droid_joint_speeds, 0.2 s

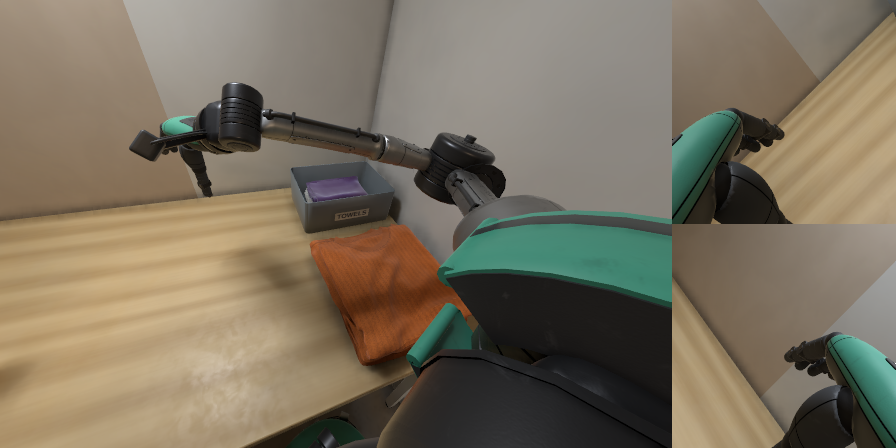R joints 90 56 -73 117 41 -61 58, 588 -131 285, 43 9 -90, 88 19 44, 96, tips 15 -12 123, 21 106 124, 4 106 125, -13 107 122, -28 104 102. L joints 66 73 -61 104 100 -33 -22, 568 241 181, 30 -24 -93, -70 60 -38, 96, tips 15 12 123, 21 -104 125, 4 -106 125, -13 -106 122, -28 -104 102. Torso joints 247. Base. Head -43 36. Camera 117 -60 508, 52 -56 -65, -68 -73 8

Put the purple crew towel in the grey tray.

done
